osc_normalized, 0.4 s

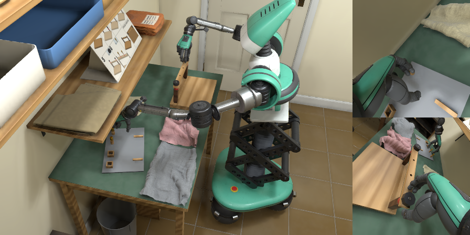R 503 -249 174, 0 1 -100, 18 98 1, 50, tips 15 14 124, 24 79 126, 6 79 125, -10 40 66, -21 39 60. L 708 321 67, 0 0 -100, -96 26 0, 47, tips 15 -16 125, 23 -77 125, 6 -78 125, -10 -40 66, -21 -39 60. Base. Camera 133 1469 1286, 18 -72 -67, -97 -25 0

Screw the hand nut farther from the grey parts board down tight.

[0.002, 0.002, 0.000, 0.004, -0.003, 0.007, 0.15, 0.000, 0.035, 0.000, 0.000, -0.038, 0.000, 0.000, -0.032, 0.000, 0.000, 0.000, 0.000, 0.000, 0.000, 0.000, 0.000, 0.000, 0.000, 0.000, 0.000, 0.000, 0.01, 0.000, 0.000, 0.000, 0.000, 0.000, 0.000, 0.000, 0.000, 0.000, 0.000, 0.000, 0.000, 0.000, 0.000, 0.000, 0.000, 0.000, 0.000]
